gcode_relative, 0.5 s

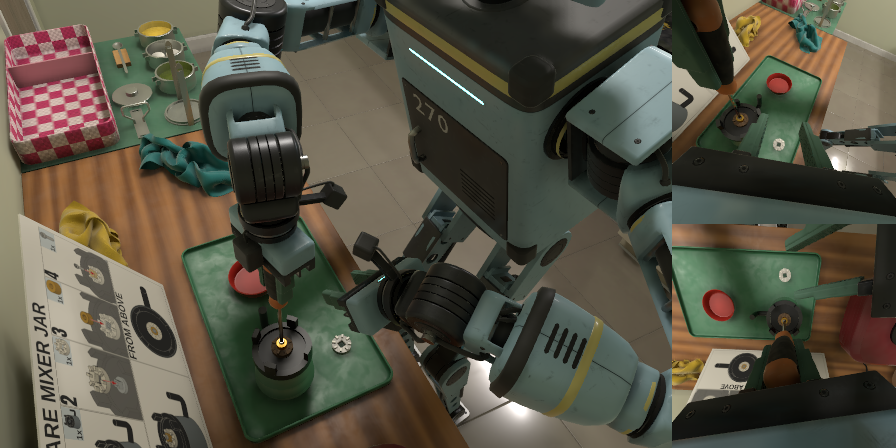R 482 104 249, 1 0 -100, -17 98 -1, 29. L 388 132 210, 13 -75 -65, -99 -17 -1, 44. Base. Camera 638 496 821, -36 -57 -73, -86 52 2

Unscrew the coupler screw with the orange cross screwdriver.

T1 G91 G1 X-0.6 Y0.2 Z10.7 A-0.1 B-0.2 C13.9 S0.0
